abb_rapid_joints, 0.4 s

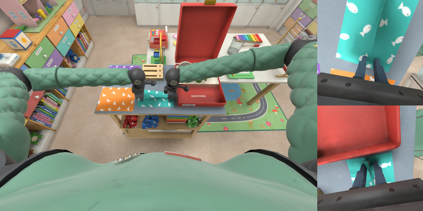R joints 79 37 -111 120 67 -71 -1, 565 -77 773, 0 0 -100, -100 0 0, 19. L joints 64 44 -94 121 -118 82 -10, 566 113 774, 0 0 -100, -100 1 0, 19. Torso joints 715. Base. Head 0 60. Camera 129 0 1456, 49 0 -87, 0 -100 0
T_ROB_R: MoveAbsJ [78.7,37.3,-111.3,120.1,66.6,-71.0,-1.2], vmax, fine, tool0;
T_ROB_R: g_MoveTo 19.1;
T_ROB_L: MoveAbsJ [64.1,43.8,-94.2,121.3,-118.4,81.5,-9.9], vmax, fine, tool0;
T_ROB_L: g_MoveTo 18.9;
Set_torso [714.5];
Set_base [0.0,0.0,0.0];
Set_head [0.0,60.2];

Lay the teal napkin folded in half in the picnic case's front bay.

T_ROB_R: MoveAbsJ [78.6,37.4,-111.3,120.1,66.6,-71.0,-1.3], vmax, fine, tool0;
T_ROB_R: g_MoveTo 9.3;
T_ROB_L: MoveAbsJ [64.6,43.6,-93.6,120.3,-117.4,81.7,-10.9], vmax, fine, tool0;
T_ROB_L: g_MoveTo 50.0;
